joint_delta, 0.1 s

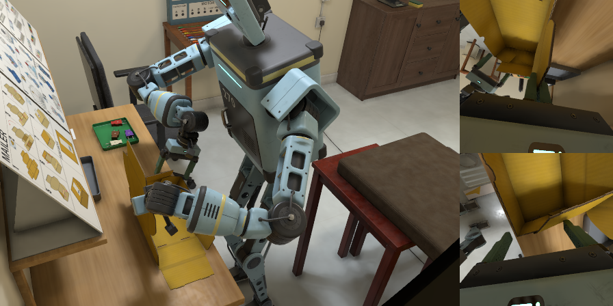R joints 83 12 -97 122 43 -98 19, 336 13 915, 41 4 -91, 91 -1 41, 105. L joints 59 51 -39 97 -78 78 -58, 480 217 1009, 3 -72 -69, 100 2 2, 2. Torso joints 489. Base. Camera 685 1110 1883, -37 -71 -61, -90 43 5

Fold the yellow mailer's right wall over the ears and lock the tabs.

R505484499487512485494499 L500495494496498503503498
